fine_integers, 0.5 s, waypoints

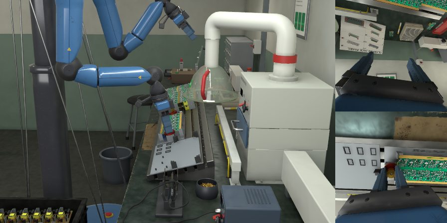R 400 -147 96, 25 -1 -97, -21 98 -6, 24. L 501 323 429, 64 16 -75, -6 98 16, 94. Base. Camera 452 -1659 608, -3 96 -28, 100 4 0
40040,-14676,9583,-3216,28690,-492,2402,50085,32292,42872,1,24323,2255,9400,0,0,0

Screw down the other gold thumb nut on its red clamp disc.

40474,-14585,9653,2152,28655,180,1,50170,32311,42822,2,24332,2253,9400,10,6,0
